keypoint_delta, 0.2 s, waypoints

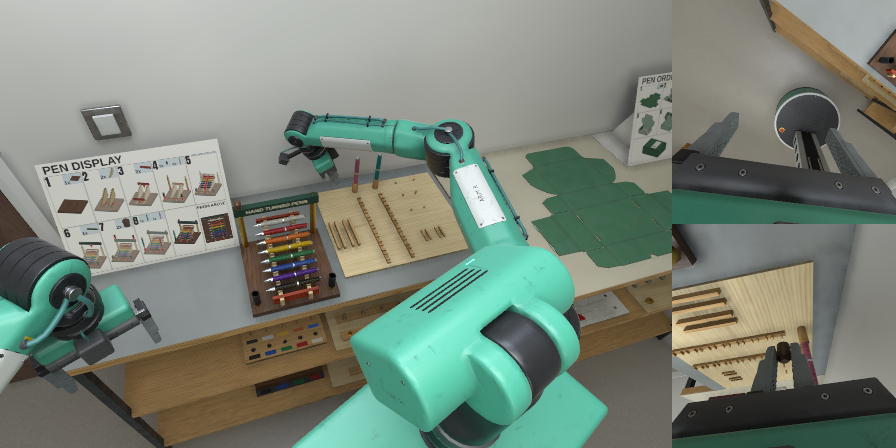R 27 798 883, 44 89 14, -29 0 96, 17. L -303 585 245, 0 100 0, 78 0 63, 110. Camera 915, 3 75 66, 100 -4 0

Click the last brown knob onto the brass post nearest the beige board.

R481465463495500514505501482 L500500500
